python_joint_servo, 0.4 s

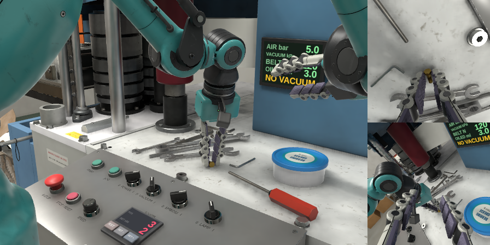R joints 24 39 139 73 93 138, 611 -171 223, 33 90 -28, 54 -43 -73, 44. L joints -21 48 136 -14 87 81, 619 17 23, 13 21 -97, -86 51 -1, 13. Torso joints 185. Camera -18 -488 354, 70 65 -29, 68 -74 -1
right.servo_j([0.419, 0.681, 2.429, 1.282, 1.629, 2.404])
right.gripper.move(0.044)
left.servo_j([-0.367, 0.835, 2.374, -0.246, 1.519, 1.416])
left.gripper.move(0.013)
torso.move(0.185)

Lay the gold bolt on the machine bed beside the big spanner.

right.servo_j([0.418, 0.682, 2.429, 1.283, 1.629, 2.405])
left.servo_j([-0.368, 0.840, 2.379, -0.248, 1.519, 1.417])
left.gripper.move(0.026)
